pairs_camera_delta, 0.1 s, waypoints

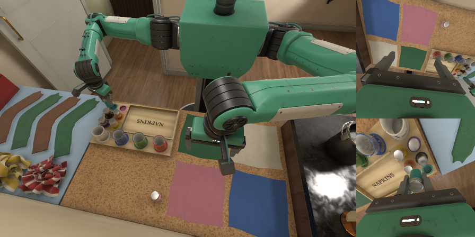R -363 -88 850, 3 53 85, -86 -42 29, 35. L 91 84 465, 3 52 85, -98 -14 12, 110. Base. Camera 817, -3 -53 -85

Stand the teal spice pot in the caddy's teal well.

R: position x=-13 y=-30 z=+31 rotation rx=+0.4 ry=+0.2 rz=+0.0 grip=-4 | L: position x=+0 y=+1 z=+0 rotation rx=-0.1 ry=-0.1 rz=+0.0 | base forward=+0 left=+0 turn_left=+0.0
